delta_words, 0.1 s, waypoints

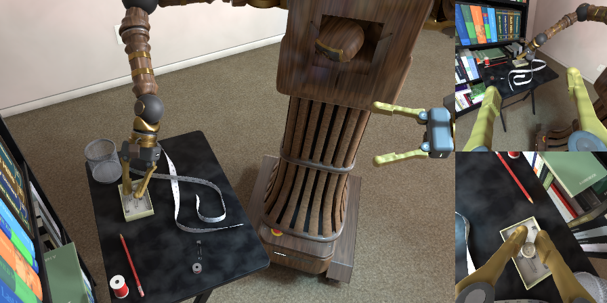R -233 743 576, -21 76 -62, -95 0 32, 13. L 297 499 529, -95 23 22, 12 -39 91, 100. Camera 1020, 0 72 69, 100 -1 0

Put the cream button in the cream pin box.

R left 7 down 1 away 7 tipaway 0 close 5 L right 1 tipaway 0
